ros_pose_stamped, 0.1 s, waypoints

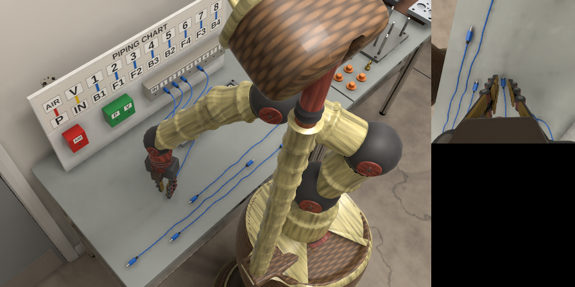R 361 281 60, 0 0 -100, 78 63 0, 23. Base. Camera -272 497 1287, 48 -30 -83, -50 -87 2
pose: {position: {x: 0.3606, y: 0.2811, z: 0.0603}, orientation: {x: 0.433, y: 0.902, z: -0.001, w: 0.002}}
gripper: {position: 0.0225}
base: {forward: 0.0000, left: 0.0000, turn_left: 0.000}

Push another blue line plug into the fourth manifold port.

pose: {position: {x: 0.3767, y: 0.2615, z: 0.0383}, orientation: {x: 0.435, y: 0.900, z: -0.002, w: 0.002}}
base: {forward: -0.0002, left: 0.0000, turn_left: 0.000}
